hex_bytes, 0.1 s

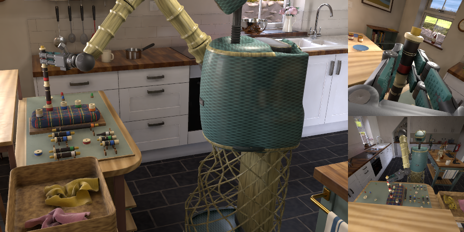R -606 396 1760, -91 1 42, 42 0 91, 22. Base. Camera 741, 0 36 93, 100 -1 0

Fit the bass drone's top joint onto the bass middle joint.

8008087FB8017F47FCB01800800800
